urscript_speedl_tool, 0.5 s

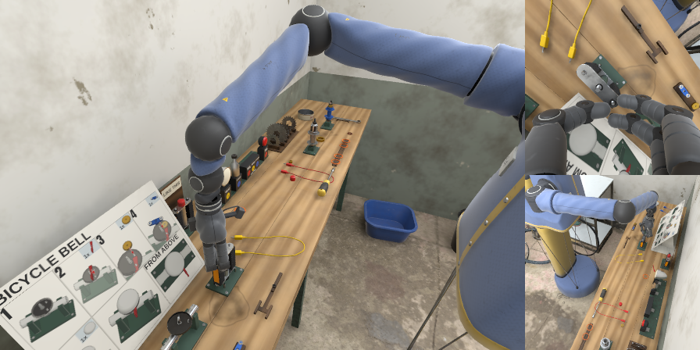R -115 626 558, 0 100 0, 32 0 -95, 2, tips 0 -15 160, 15 16 162, -15 4 157. Base. Camera 736, 1 54 84, 100 -2 0

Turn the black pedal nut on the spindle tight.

speedl(in_tool([0.005, 0.011, 0.000, 0.00, 0.00, -1.43]), a=5)
rq_move(241)
set_thumb([0.000, 0.002, -0.002])
set_index([0.000, -0.008, -0.005])
set_middle([0.000, 0.006, 0.004])
set_base([0.000, 0.000, 0.000])
